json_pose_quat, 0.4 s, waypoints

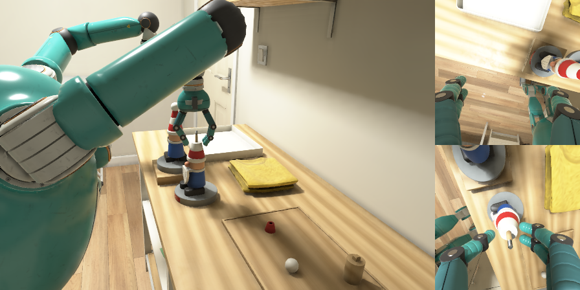R 441 42 185, 4 -4 -100, 92 -39 5, 38, tips 0 -29 146, 12 27 146, -12 27 147. L 432 376 262, 0 0 -100, 0 -100 0, 126, tips 0 75 145, 12 -74 147, -12 -74 147. Base. Camera 43 -727 499, 49 80 -35, 86 -51 3
{"right": {"position": [0.441, 0.042, 0.185], "rotation": [0.029, 0.832, 0.554, 0.005], "gripper": 0.038, "thumb": [0.000, -0.029, 0.146], "index": [0.012, 0.027, 0.146], "middle": [-0.012, 0.027, 0.147]}, "left": {"position": [0.432, 0.376, 0.262], "rotation": [0.000, -1.000, -0.001, -0.002], "gripper": 0.126, "thumb": [0.000, 0.075, 0.145], "index": [0.012, -0.074, 0.147], "middle": [-0.012, -0.074, 0.147]}, "base": [0.000, 0.000, 0.000]}

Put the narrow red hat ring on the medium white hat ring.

{"right": {"position": [0.438, -0.023, 0.184], "rotation": [0.025, 0.832, 0.554, 0.004], "gripper": 0.039, "middle": [-0.012, 0.026, 0.147]}}
